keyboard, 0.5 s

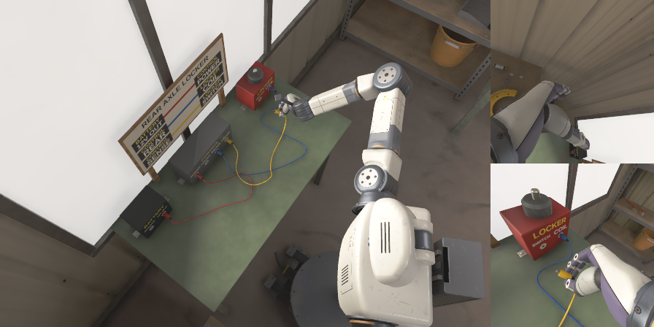R 99 1440 864, -42 91 -1, 23 12 97, 8, tips 14 33 124, 24 57 126, 6 55 125, -10 42 56, -22 41 51. L -140 895 -29, -69 28 66, 55 -39 74, 96, tips 15 12 123, 21 -106 124, 4 -106 125, -13 -107 122, -28 -104 102. Base. Camera 2265, -3 92 40, 100 4 0

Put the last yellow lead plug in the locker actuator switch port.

R> a7 f19 w23 k9 e7 j3 x8
